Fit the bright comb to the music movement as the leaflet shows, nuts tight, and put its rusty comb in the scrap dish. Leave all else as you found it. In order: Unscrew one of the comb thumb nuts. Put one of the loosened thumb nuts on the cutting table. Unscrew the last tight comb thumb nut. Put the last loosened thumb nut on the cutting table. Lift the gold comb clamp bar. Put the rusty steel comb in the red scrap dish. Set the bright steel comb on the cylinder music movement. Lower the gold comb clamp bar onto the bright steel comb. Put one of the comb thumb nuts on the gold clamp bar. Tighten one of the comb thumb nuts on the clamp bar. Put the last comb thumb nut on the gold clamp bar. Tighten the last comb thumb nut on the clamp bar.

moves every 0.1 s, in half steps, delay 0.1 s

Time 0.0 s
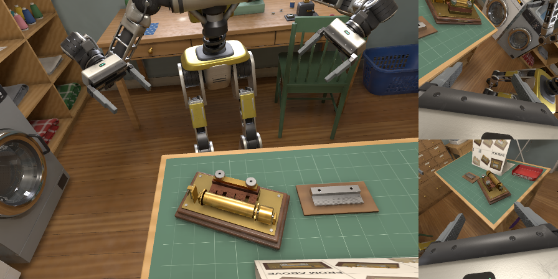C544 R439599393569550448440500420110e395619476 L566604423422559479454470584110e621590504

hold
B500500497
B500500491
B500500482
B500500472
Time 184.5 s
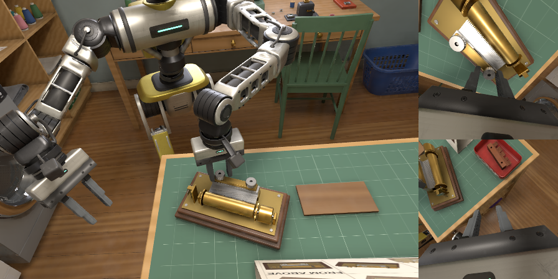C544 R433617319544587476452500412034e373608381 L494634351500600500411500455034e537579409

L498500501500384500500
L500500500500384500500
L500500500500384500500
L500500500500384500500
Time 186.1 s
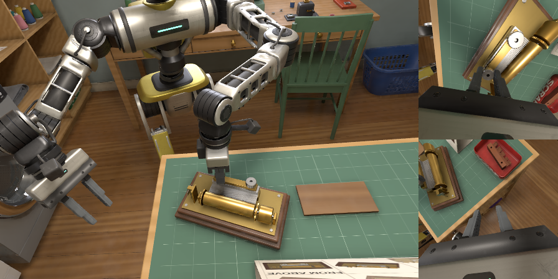C544 R433617319544587476452500412034e373608381 L494634351500600500481500402025e537580409

L501500502500606500500
L501500502500606500500
L501500502500604500500
L501500502500604500500
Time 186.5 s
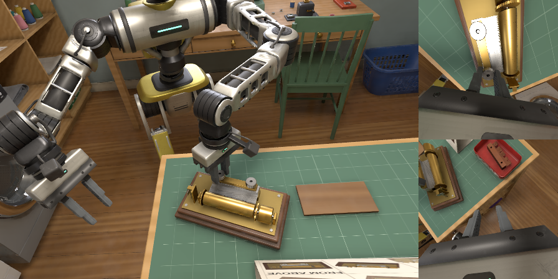C544 R433617319544587476452500412034e373608381 L494634351500600500422500437025e537579409

L501500502500606500500
L501500502500598500500
L502500504500560500500
L503500503500520500500
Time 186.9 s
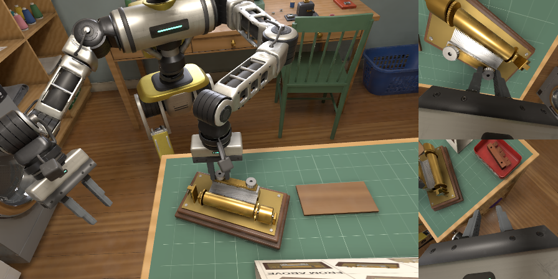C544 R433617319544587476452500412034e373608381 L494634351500600500401500515025e537578409

hold
hold
L503500503500530500500
L503500503500562500500
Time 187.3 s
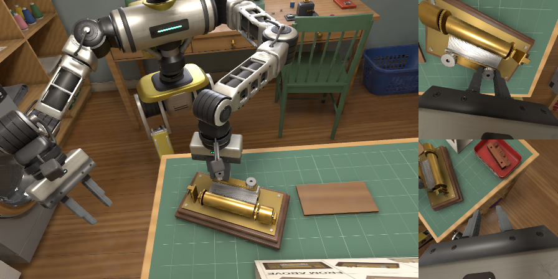C544 R433617319544587476452500412034e373608381 L494634351500600500403500522025e537578409

L503500503500572500500
L503500503500572500500
L503500503500572500500
L503500503502572499500
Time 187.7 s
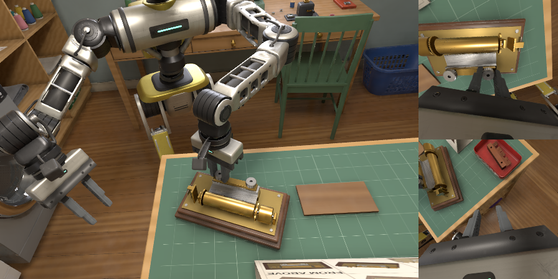C544 R433617319544587476452500412034e373608381 L494634351500600500424500565025e537578409

L503500503502572499500
L503500503500572500500
L503500503500572500500
L504500500499572498500
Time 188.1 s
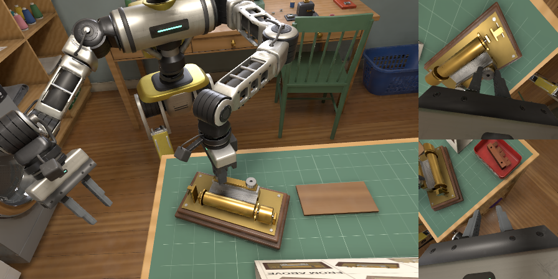C544 R433617319544587476452500412034e373608381 L494634351499600500476500597025e537578409

L504500500499572498500
L504500500499574498500
L504500500499574498500
L504500500500574500500
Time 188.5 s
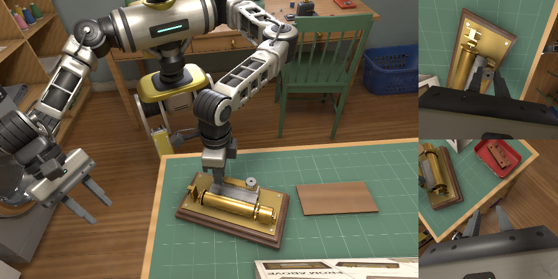C544 R433617319544587476452500412034e373608381 L494634351500600500531500595025e537577409

L501500502500574500500
L499500503500568500500
L499500503502542499500
L500500504502516499500
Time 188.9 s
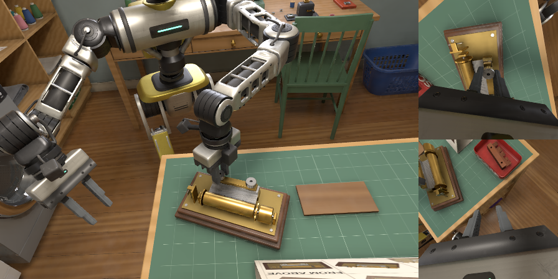C544 R433617319544587476452500412034e373608381 L494634350500600500573500568023e537577409

L500500500500498500500
hold
hold
hold
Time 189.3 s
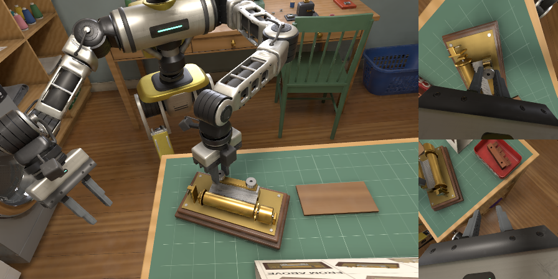C544 R433617319544587476452500412034e373608381 L494634350500600500574500567023e537577409

hold
L500500500500514500500
L500500500500530500500
L500500500500540500500
L500500500500542500500
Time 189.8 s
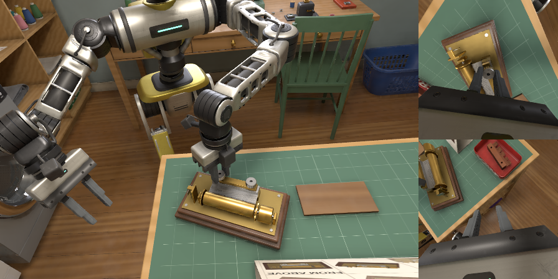C544 R433617319544587476452500412034e373608381 L494634350500600500584500555023e537577409

L501500502500542500500
L501500502500540500500
L501500502500526500500
L501500502500512500500
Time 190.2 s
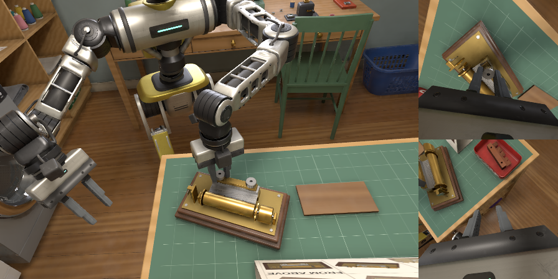C544 R433617319544587476452500412034e373608381 L494634350500600500595501533024e537577409

hold
hold
L503500501500502500518
hold
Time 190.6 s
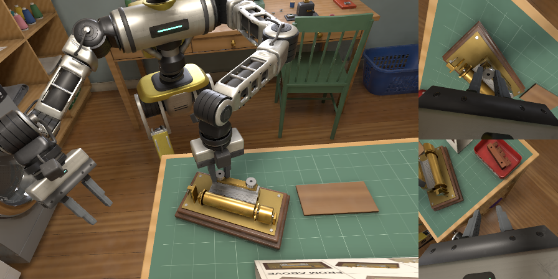C544 R433617319544587476452500412034e373608381 L494634351500600500595500531042e537577409

L500500500
hold
L500496500
L500488500
L503478501500498500500
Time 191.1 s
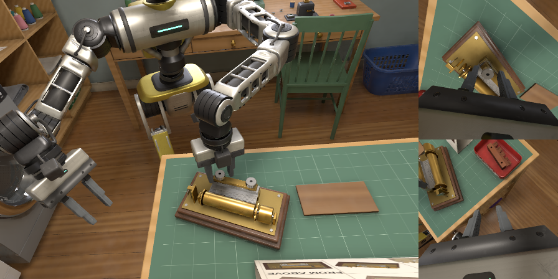C544 R433617319544587476452500412034e373608381 L494633351500600500595500531042e537577409

L505470502498492501500
L518468507495476504500
L535472516492456506500
L550478520491438508500
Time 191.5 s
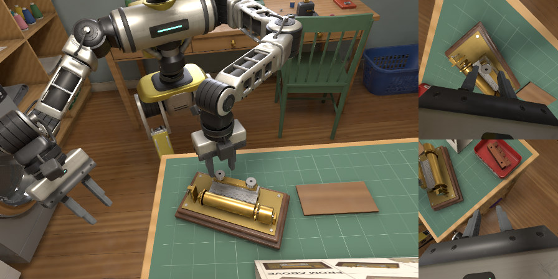C544 R433617319544587476452500412034e373608381 L497627352498600497590503543042e544574412

L560486524488424514500
L566488528488416518500
L567490530492414521500
L566488528492416523500
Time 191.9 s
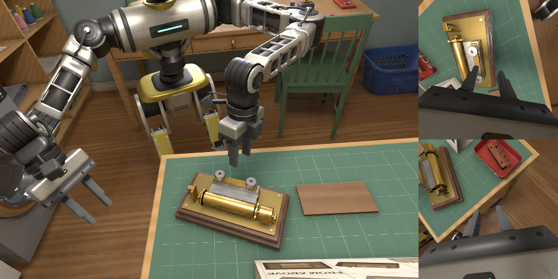C544 R433617319544587476452500412034e373608381 L511624357492599485550517585042e561575424

L566488528493418525500
L567490530495418528500
L566488528496418532500
L568488528498418536500
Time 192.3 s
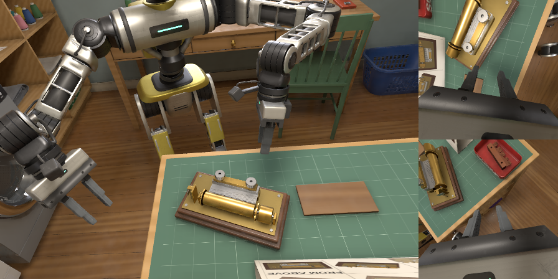C544 R433617319544587476452500412034e373608381 L526621364485595473486525596042e574577441

L566488528499420538500
L564488529500424537500
L561488526500430537500
L551490522501442532500
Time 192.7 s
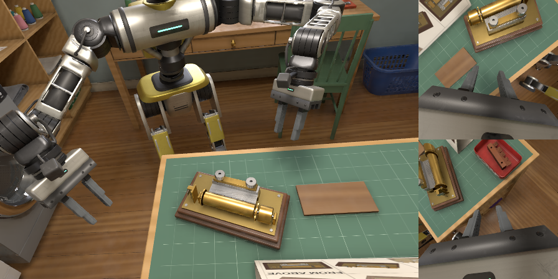C544 R433617319544587476452500412034e373608381 L541618370479590461429513569042e582579459

L535494516501460523500
L520498507501478513500
L507498501
hold
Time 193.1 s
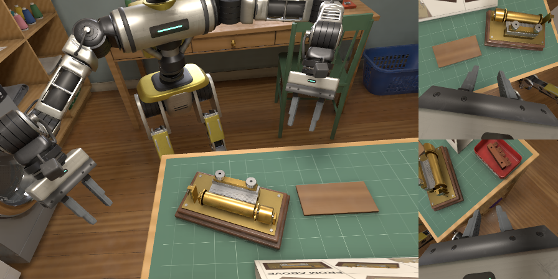C544 R433617319544587476452500412034e373608381 L547617373476586456412500548042e583579465

hold
hold
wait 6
L500500500501500502500
hold
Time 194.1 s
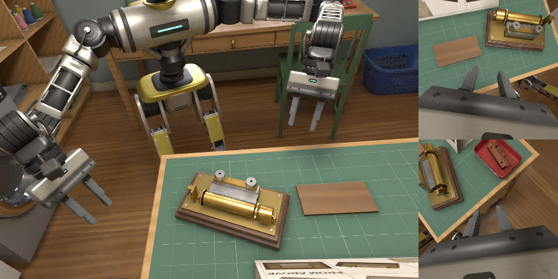C544 R433617319544587476452500412034e373608381 L547617373476587456412500548042e583579465

hold
hold
hold
hold
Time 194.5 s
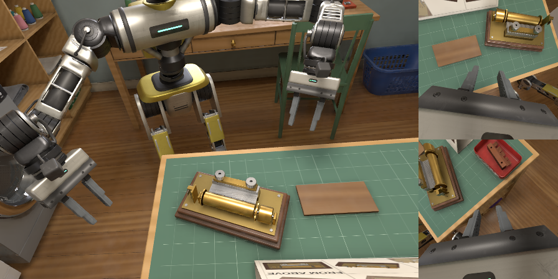C544 R433617319544587476452500412034e373608381 L547617373476586456412500548042e583579465

done
